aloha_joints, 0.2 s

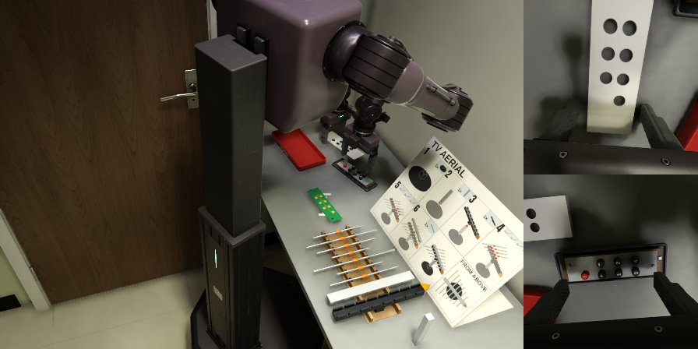R joints 57 13 -96 78 -68 -28 153, 394 -9 68, 0 1 -100, -4 -100 -1, 102. L joints 14 8 -13 66 -41 -74 -41, 482 177 14, 0 1 -100, -100 3 0, 72. Torso joints 908. Base. Camera -591 -681 1025, 48 56 -67, 78 -63 3
[0.242, 0.148, -0.220, 1.149, -0.724, -1.289, -0.720, 0.66, 0.990, 0.235, -1.669, 1.355, -1.191, -0.497, 2.664, 0.93, 0.908, 0.000, 0.000, 0.000]

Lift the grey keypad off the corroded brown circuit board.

[0.242, 0.148, -0.220, 1.149, -0.724, -1.289, -0.720, 0.66, 0.979, 0.226, -1.679, 1.327, -1.168, -0.496, 2.638, 0.93, 0.908, 0.000, 0.000, 0.000]
